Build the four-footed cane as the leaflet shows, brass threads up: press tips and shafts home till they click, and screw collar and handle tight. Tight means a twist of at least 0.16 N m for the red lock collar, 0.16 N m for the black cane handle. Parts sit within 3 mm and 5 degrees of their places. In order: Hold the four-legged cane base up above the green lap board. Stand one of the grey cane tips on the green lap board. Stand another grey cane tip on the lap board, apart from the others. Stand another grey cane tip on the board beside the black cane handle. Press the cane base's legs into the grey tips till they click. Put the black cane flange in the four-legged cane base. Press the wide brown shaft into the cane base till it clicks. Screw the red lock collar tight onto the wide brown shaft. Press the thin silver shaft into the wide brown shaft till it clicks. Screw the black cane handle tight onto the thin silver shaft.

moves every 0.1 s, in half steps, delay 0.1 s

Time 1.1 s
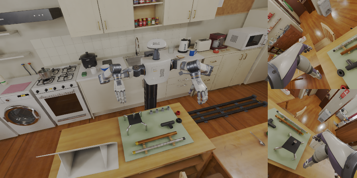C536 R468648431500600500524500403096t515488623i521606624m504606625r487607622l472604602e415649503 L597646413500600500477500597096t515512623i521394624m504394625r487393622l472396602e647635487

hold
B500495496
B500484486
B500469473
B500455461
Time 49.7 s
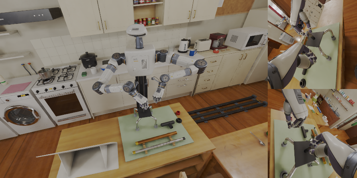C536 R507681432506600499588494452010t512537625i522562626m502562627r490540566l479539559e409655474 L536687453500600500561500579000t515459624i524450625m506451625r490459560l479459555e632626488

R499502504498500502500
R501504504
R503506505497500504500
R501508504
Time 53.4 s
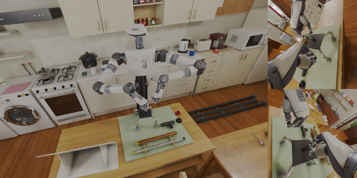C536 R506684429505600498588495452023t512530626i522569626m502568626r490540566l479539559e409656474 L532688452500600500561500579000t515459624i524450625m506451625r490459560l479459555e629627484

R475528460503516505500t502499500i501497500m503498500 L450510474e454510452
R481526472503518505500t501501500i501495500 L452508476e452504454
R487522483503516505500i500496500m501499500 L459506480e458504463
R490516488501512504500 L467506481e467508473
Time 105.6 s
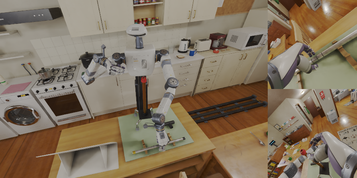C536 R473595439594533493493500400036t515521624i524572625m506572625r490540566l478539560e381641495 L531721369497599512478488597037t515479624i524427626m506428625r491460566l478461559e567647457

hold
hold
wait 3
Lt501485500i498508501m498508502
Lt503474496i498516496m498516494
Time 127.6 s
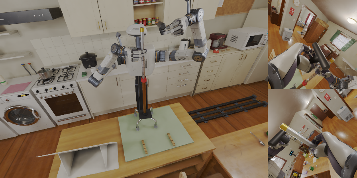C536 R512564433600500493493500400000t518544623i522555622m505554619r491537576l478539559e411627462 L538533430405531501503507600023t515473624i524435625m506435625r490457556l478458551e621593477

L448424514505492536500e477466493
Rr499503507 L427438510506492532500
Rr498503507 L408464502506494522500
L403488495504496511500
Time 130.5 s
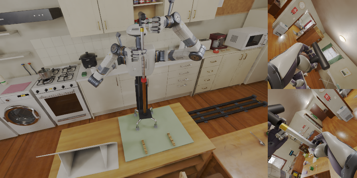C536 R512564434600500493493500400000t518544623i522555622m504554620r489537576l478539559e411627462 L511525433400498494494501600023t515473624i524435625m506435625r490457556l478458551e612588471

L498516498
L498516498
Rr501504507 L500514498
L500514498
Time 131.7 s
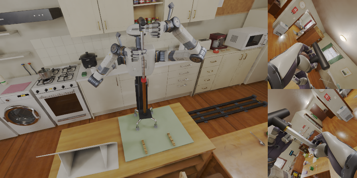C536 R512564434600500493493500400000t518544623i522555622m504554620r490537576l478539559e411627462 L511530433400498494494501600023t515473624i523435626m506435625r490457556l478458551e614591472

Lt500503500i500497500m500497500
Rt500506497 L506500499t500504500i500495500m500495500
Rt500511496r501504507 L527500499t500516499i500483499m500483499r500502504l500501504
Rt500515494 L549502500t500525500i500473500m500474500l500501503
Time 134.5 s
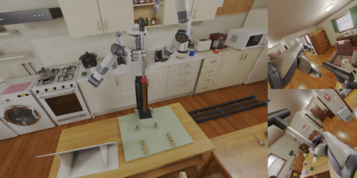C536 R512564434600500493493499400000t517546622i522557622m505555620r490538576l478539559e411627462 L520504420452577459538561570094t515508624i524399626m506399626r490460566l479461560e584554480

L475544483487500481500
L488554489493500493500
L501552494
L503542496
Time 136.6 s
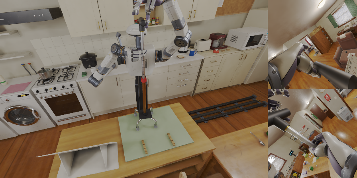C536 R512564434600500493493499400000t517546622i522557622m505555620r490538576l478539559e411627462 L506518411464579451547561563095t514508624i524399626m506399626r490460566l479461560e581560473

L409502537e456482507
L430500566
L464500587
L502500594t502500500
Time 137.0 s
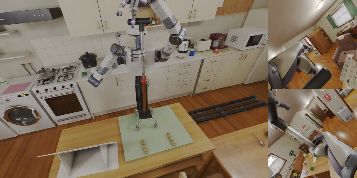C536 R512564434600500493493499400000t517546622i522557622m505555620r490538576l478539559e411627462 L489518421464579450547561563093t514507624i524399626m506399626r490460566l479461560e572556475

L540500585
L568502569
L589502534e576512515
L598502501t500502500e571520512
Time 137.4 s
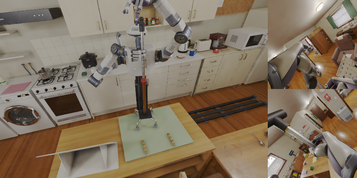C536 R512564434600500493493499400000t517546622i522557622m505555620r490538576l478539559e411627462 L498518438464578450547562563093t516507624i524399626m506399626r490460566l479461560e582555478

L593500461e553526500
L575502431t499501500e529526489
L539502408e500518482
L506502397t498500500e472510476
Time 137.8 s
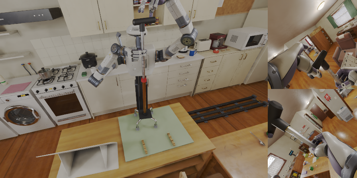C536 R512564434600501493493499400000t517546622i522557622m505556620r490538576l478539559e411627462 L516518429464579450547562563095t517509624i524399626m506399626r490460566l479461560e594560479

L468502404t498499500e446500475
L436502420500500500500e429492480
L412502450t498498501
L402500482
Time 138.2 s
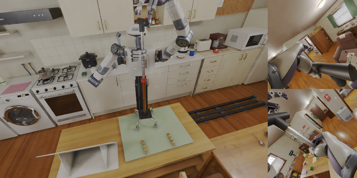C536 R512564434600501493493499400000t517546622i522557622m505555620r490538576l478539559e411627462 L508518412463579451547561564095t515509624i524399626m506399626r490460566l479461560e584560474

L407500524t500498501
L424500556t501498501
L453500582
L484502593t502499500e528484522
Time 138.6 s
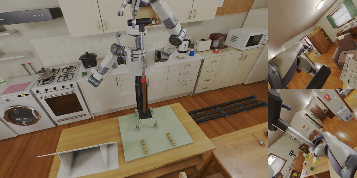C536 R512564434600500493493499400000t517546622i522557622m505555620r490538576l478539559e411627462 L490518419464579451547561563093t513507625i524399626m506399626r490460566l479461560e572557474

L523500588t502500500e552488525
L556500576
L584500547t501501500
L597502517t500502499
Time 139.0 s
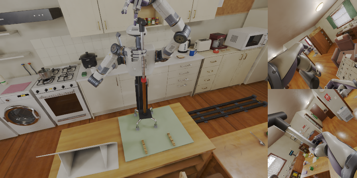C536 R512564434600500493493499400000t517546622i522557622m505556620r490539577l478539559e411627462 L496518437463579450547562563091t516505625i524399626m506399626r490460566l479461560e581555478

L595502476t500503499
L581502443
L554502415
L521502402t498502500e487510483
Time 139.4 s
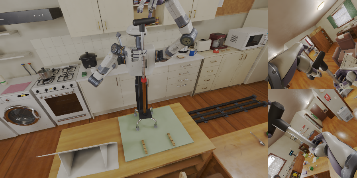C536 R512564434600501493493499400000t517546622i522557622m505556620r490538576l478539559e411627462 L515518431463579450547562563094t517508624i524399626m506399626r490460566l479461560e593560478

L483502401
L450502411
L421502437t499498501
L404502469t499497501
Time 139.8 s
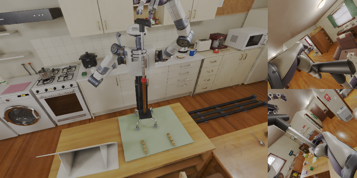C536 R512564434600501493493499400000t517546622i522557622m505556620r490538576l478539559e411627462 L510518413463579451547561564096t515511623i524399626m506399626r490460566l479461560e585560474

L402500509t500497501
L414500542t500497500
L440500574t501498500e492480519
L470500590e518480524
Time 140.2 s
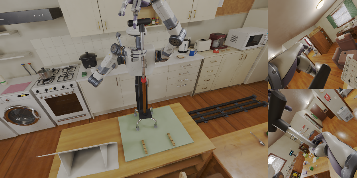C536 R512564434600500493493499400000t517546622i522557622m505555620r490538576l478539559e411627462 L491518417464579451547561563092t513506625i524399626m506399626r490460566l479461560e572557474

L510500594t502501500e542488523
L544500584t502502500e559496520
L574502560e572506516
L592500531
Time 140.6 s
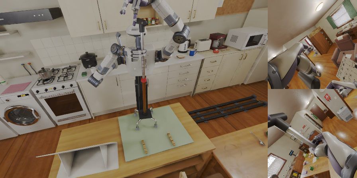C536 R512564434600500493493499400000t517546622i522557622m505556620r490539577l478539559e411627462 L494518436464579450547562563092t515506624i524399626m506399626r490460566l479461560e579555478

L598500491t500502500
L590502457
L566504423
L539502406t498500500
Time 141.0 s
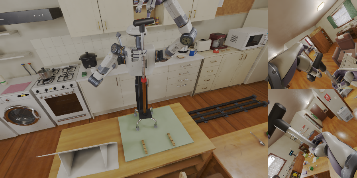C536 R512564434600501493493499400000t517546622i522557622m505556620r490538576l478539559e411627462 L513518433463579450547562563094t517508624i524399626m506399626r490460566l479461560e593559479

L506502409
L482502425e466498485
L471502441t498499500e463494491
L468500457t498498500
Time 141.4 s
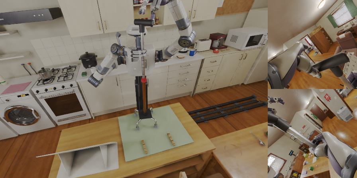C536 R512564434600501493493499400000t517546622i522557622m505556620r490539576l478539559e411627462 L514518416464579451547561564095t515509624i524399626m506399626r490460566l479461560e589561475

L469500471
L472500478
L477502483t501495502
L480502488t502493502
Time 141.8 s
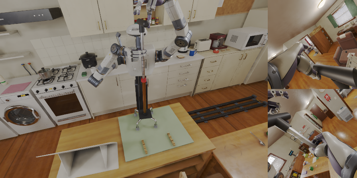C536 R512564434600501492492499400000t517546622i522557622m505556620r490538576l478539559e411627462 L508518411464579451547561564096t512513622i524399626m506399626r490460566l479461560e582560474

L487502491t503491503
Lt503489503
Lt504489503
Lt504488504
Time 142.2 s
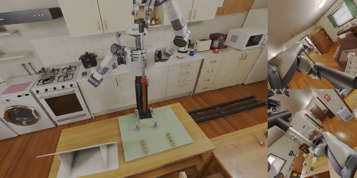C536 R511564434600501492492499400000t517547622i522557622m505556620r490538576l478539559e411627462 L507518411464579451547561563096t512512623i524399626m506399626r490460566l479461560e580560473

Rt498502499i499492497m500494496r500500501 L497502495t504488503
R502506498500500498500t499501500i500497499m500498499 L502502498t504488503
R500502500t500499500i500501500m500501500r500501501 L512502502t504488503
R500500500t500498499i500504500m500503500 L526498513
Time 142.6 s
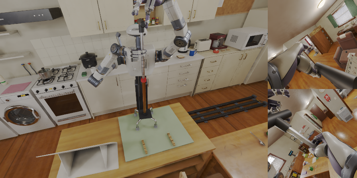C536 R511564433600501492492499400000t517544623i522557622m504556620r490538575l478539559e411627462 L507518411464579451547561563093t515507624i524399626m506399626r490460566l479461560e581560473

Rt500496499i500505500m500505500 L540490524
R498500502t499474501i500522502m500521503r500501496 L557474534t500501500
R496500501t498468501i501524503m501526504r500499495e493496505 L568460536t498507499
Rt498477501i501515502m502521503r500500491 L572458539t498508498
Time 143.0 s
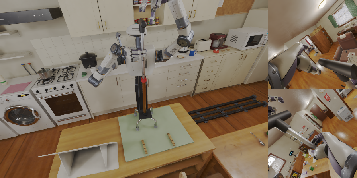C536 R511564434600500492492500400024t517531624i522571624m504569623r490540574l478539559e411627462 L517514415463579451547561563087t517500626i524399626m506399626r490460566l479461560e586560475

R496500501t499492501i501501501m502504502 L571466545
Ri501495501m501495501r500501496 L570486549
R496500499i501496500 L565504554e560512524
R480502500t500501500r500501499 L560518555
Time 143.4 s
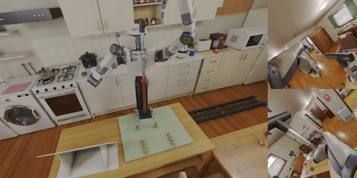C536 R510564434600500492492500400047t515516625i524577626m506579625r490540567l478539559e410626463 L531509425463579450547562563093t515507624i524399626m506399626r490460566l479461560e594558480

R461500502 L555520554
R446500506 L551522553
R438500504i500501500 L546522554
R436502504 L548522554
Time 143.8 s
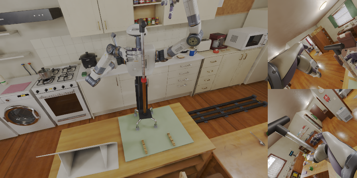C536 R502564434600500492492500400045t515517625i524576625m506577625r490540566l478539559e404628467 L543513436463579450547562563093t515507624i524399626m506399626r490460566l479461560e606563484

R440500502 L549520551
R444500503 L543518539
R442500503 L531512529
R440500504 L514508513
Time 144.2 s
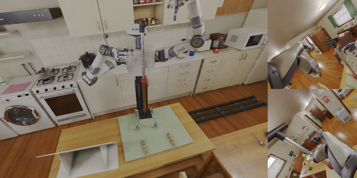C536 R490564435600500492492500400045t515517625i524577625m506577625r490540566l478539559e395630474 L553517446463579450547562563093t515507624i524399626m506399626r490460566l479461560e616568488

R438500502
R449502502 L496500499
R463502501
R482500500
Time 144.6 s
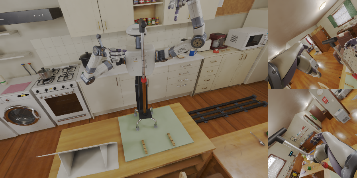C536 R478564436600500492492499400045t515517625i524577625m506577625r490540566l478539559e387632482 L553518447464579451547561563093t515507624i524399626m506399626r490460566l479461560e617569489

hold
R502500500
hold
hold
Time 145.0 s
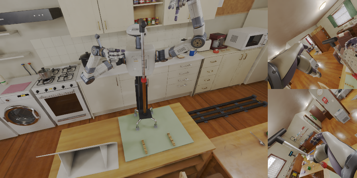C536 R477564436600500492492499400045t515517625i524577625m506577625r490540566l478539559e386632484 L554518447464579451547561563093t515507624i524399626m506399626r490460566l479461560e617569489

hold
L498500502
L499500504
hold
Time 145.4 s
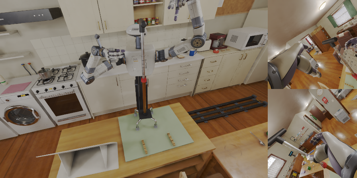C536 R477564436600500492492499400045t515517625i524577625m506577625r490540566l478539559e386632484 L553518447464579451547561563093t515507624i524399626m506399626r490460566l479461560e617569489

hold
hold
hold
hold
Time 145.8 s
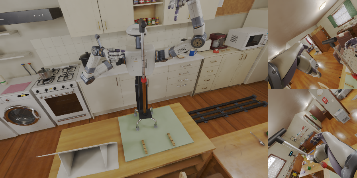C536 R477564436600500492492499400045t515517625i524577625m506577625r490540566l478539559e386632484 L553518447464579451547561563093t515507624i524399626m506399626r490460566l479461560e617569489

hold
hold
hold
hold
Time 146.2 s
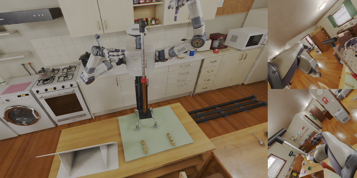C536 R477564436600500492492499400045t515517625i524577625m506577625r490540566l478539559e386632484 L553518447464579451547561563093t515507624i524399626m506399626r490460566l479461560e617569489

done
